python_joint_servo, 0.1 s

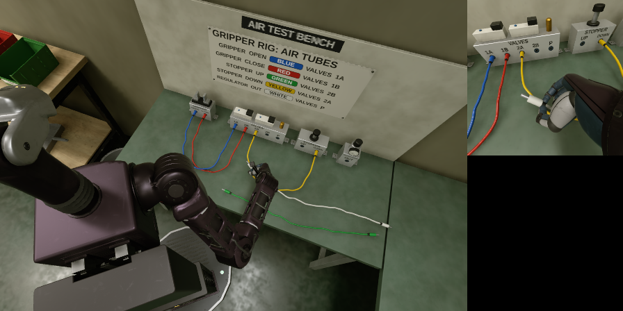R joints -35 13 47 99 56 -48 33, 223 -444 58, 49 44 -75, 37 -89 -29, 1, tips 14 28 91, 16 45 92, 6 38 54, -8 35 49, -18 35 44. Torso joints 865. Base. Camera -177 -215 1046, 44 -16 -89, -32 -95 1
arm.servo_j([-0.608, 0.221, 0.825, 1.720, 0.972, -0.840, 0.570])
arm.gripper.move(0.001)
arm.move_thumb(0.014, 0.028, 0.091)
arm.move_index(0.016, 0.045, 0.092)
arm.move_middle(0.006, 0.038, 0.054)
arm.move_ring(-0.008, 0.035, 0.049)
arm.move_little(-0.018, 0.035, 0.044)
torso.move(0.865)
base.move(0.000, 0.000, 0.000)

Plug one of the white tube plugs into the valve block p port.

arm.servo_j([-0.535, 0.221, 0.864, 1.695, 0.846, -0.894, 0.754])
arm.gripper.move(0.000)
arm.move_thumb(0.015, 0.034, 0.089)
arm.move_index(0.017, 0.039, 0.089)
arm.move_ring(-0.008, 0.034, 0.048)
arm.move_little(-0.018, 0.034, 0.044)
